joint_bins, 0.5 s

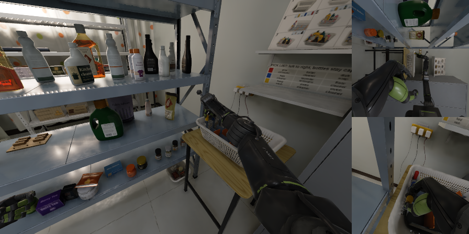R joints 85 43 -69 32 39 -69 91, 656 -607 879, 39 0 -92, -1 -100 0, 12, tips 15 33 124, 24 58 125, 6 62 126, -10 43 56, -22 41 51. L joints 37 30 3 52 121 -109 44, 480 276 904, -47 -75 47, -65 65 40, 24, tips 15 -19 124, 16 -74 125, 7 -44 74, -10 -40 66, -21 -39 60. Torso joints 290. Base. Head -29 29. Camera 102 -44 1286, 77 -42 -48, -48 -88 0

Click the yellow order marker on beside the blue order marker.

126 129 128 130 128 129 130 0 128 128 128 128 128 128 128 128 128 128 128 128 128 128 128 128 128 128 128 128 128 128 63 128 128 128 128 128 128 128 128 128 128 128 128 128 128 128 128 128 128 128 128 128
